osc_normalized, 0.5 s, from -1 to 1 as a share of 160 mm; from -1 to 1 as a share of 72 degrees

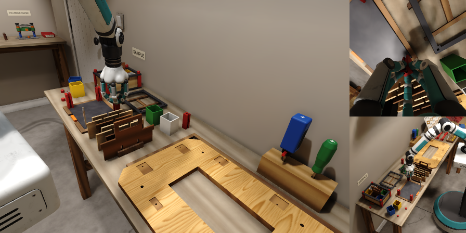R 563 344 96, 3 4 -100, -11 -99 -4, 14, tips 0 -17 147, 15 -4 145, 6 12 145, -8 12 144, -15 -4 145. Base. Camera 118 -327 484, 68 54 -51, 65 -76 7

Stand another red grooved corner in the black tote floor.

[0.003, -0.005, -0.091, 0.000, 0.000, 0.000, 0.75, 0.000, 0.000, 0.000, 0.000, 0.000, 0.000, 0.006, 0.005, 0.006, -0.008, -0.001, 0.006, 0.000, 0.000, 0.000, 0.000, 0.000, 0.000]
